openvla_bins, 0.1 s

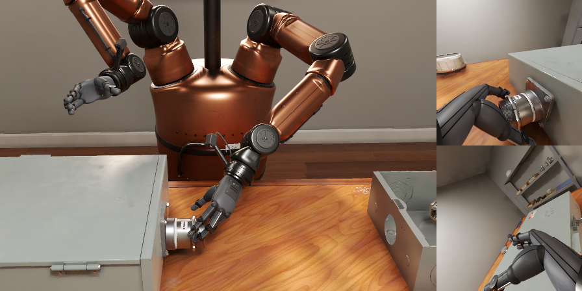R -262 -103 999, 35 36 -87, -93 25 -27, 81, tips 13 -10 103, 18 89 104, 3 90 105, -11 90 102. L -48 153 976, -71 65 29, -4 -44 90, 81, tips 13 11 103, 20 -89 104, 5 -92 104, -8 -34 55. Camera 634, 0 -90 -44

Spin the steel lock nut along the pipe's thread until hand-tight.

128 128 128 128 128 128 255 128 128 128 128 128 128 128 128 128 128 128 128 128 119 133 128 128 128 255 128 128 128 128 128 128 128 128 128 128 128 128
